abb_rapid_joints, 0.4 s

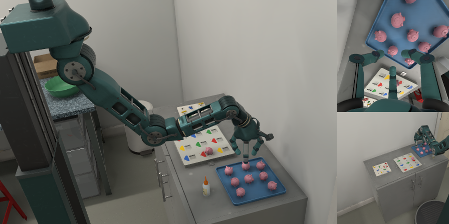R joints 3 29 79 9 -69 167, 605 -11 77, 0 0 -100, -99 -17 0, 47, tips 0 -32 153, 27 16 153, -28 16 153. Torso joints 706. Base. Camera 251 -992 943, 7 84 -53, 98 -15 -11
MoveAbsJ [2.9,29.0,79.3,8.6,-69.2,167.2], vmax, fine, tool0;
g_MoveTo 46.8;
Set_thumb [0.0,-31.7,152.6];
Set_index [27.2,15.7,152.7];
Set_middle [-27.6,16.0,152.6];
Set_torso [706.1];
Set_base [0.0,0.0,0.0];

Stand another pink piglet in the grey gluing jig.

MoveAbsJ [2.9,28.6,78.4,8.6,-67.8,166.9], vmax, fine, tool0;
Set_thumb [0.0,-31.8,152.6];
Set_index [27.1,16.1,152.6];
Set_middle [-27.8,15.9,152.5];
